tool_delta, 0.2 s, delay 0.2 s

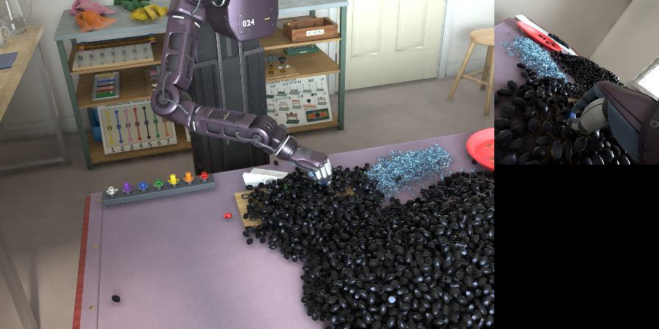R 146 700 1133, 33 94 0, 86 -30 -42, 3, tips 12 28 105, 13 50 106, 5 37 60, -9 34 54, -18 33 48. Base. Camera 733, -3 49 87, 100 7 0

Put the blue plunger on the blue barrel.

R499500498500500500497t500504499i501495499m500500500r500500500l500500500 B500500500
